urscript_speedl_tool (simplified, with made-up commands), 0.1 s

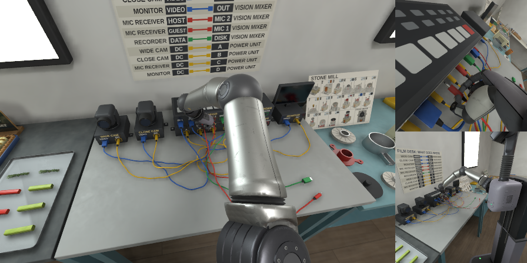R 25 562 583, -17 97 18, 98 14 17, 0, tips 15 30 90, 16 47 92, 5 38 52, -8 36 47. Base. Head -49 45. Camera 641, 0 71 71, 100 0 0

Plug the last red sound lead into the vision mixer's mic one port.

speedl(in_tool([0.029, 0.003, 0.006, 0.00, 0.00, 0.00]), a=5)
rq_move(255)
set_thumb([0.000, 0.000, 0.000])
set_index([0.000, 0.000, 0.000])
set_middle([0.000, 0.000, 0.000])
set_ring([0.000, 0.000, 0.000])
set_base([0.000, 0.000, 0.00])
set_head([0.00, 0.00])
